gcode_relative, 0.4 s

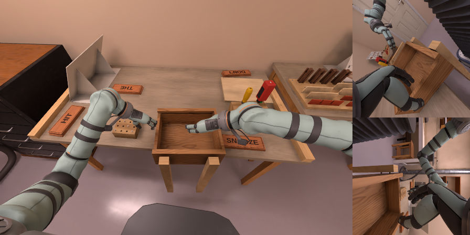R 448 -16 928, 54 34 -77, -42 90 11, 41, tips 13 12 104, 18 66 105, 4 67 105. L 458 196 874, 18 2 -98, -10 99 0, 41, tips 13 -12 104, 18 -66 105, 3 -66 105. Base. Head 8 44. Camera 136 11 1368, 62 10 -78, 13 -99 -2

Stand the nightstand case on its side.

T1 G91 G1 X21.9 Y-54.0 Z-30.1 A-7.2 B11.9 C-8.7 S42.5
T2 G91 G1 X2.8 Y-21.1 Z-16.1 A0.0 B0.1 C0.5 S41.3
